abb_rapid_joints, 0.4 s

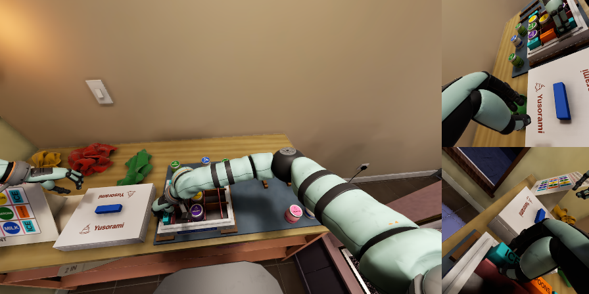R joints 75 14 -86 89 82 -46 17, 338 166 97, -2 2 -100, 3 100 2, 19, tips 13 22 105, 18 53 106, 3 53 106. L joints 77 101 -101 93 161 -53 -64, 411 456 203, 0 0 -100, -58 81 0, 15, tips 13 -25 104, 18 -53 106, 3 -54 105. Torso joints 330. Base. Camera 101 -6 645, 72 -8 -69, -10 -99 1
T_ROB_R: MoveAbsJ [74.8,14.0,-85.7,88.9,81.7,-45.8,16.5], vmax, fine, tool0;
T_ROB_R: g_MoveTo 18.5;
T_ROB_R: Set_thumb [12.8,22.1,104.7];
T_ROB_R: Set_index [18.4,52.9,105.9];
T_ROB_R: Set_middle [3.0,53.5,105.5];
T_ROB_L: MoveAbsJ [77.3,100.8,-101.0,93.5,161.1,-52.6,-63.6], vmax, fine, tool0;
T_ROB_L: g_MoveTo 15.4;
T_ROB_L: Set_thumb [13.1,-25.5,104.2];
T_ROB_L: Set_index [17.7,-53.2,105.8];
T_ROB_L: Set_middle [2.9,-53.8,104.8];
Set_torso [330.1];
Set_base [0.0,0.0,0.0];

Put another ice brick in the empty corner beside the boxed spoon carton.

T_ROB_R: MoveAbsJ [76.6,15.3,-84.8,91.1,82.7,-47.2,18.1], vmax, fine, tool0;
T_ROB_R: g_MoveTo 37.3;
T_ROB_R: Set_thumb [12.8,11.2,104.7];
T_ROB_R: Set_index [18.3,65.0,105.9];
T_ROB_R: Set_middle [2.9,65.8,105.5];
T_ROB_L: g_MoveTo 15.3;
T_ROB_L: Set_thumb [13.2,-24.7,104.0];
T_ROB_L: Set_index [17.6,-53.8,105.6];
T_ROB_L: Set_middle [2.3,-53.7,105.1];
Set_base [-0.1,0.1,0.0];
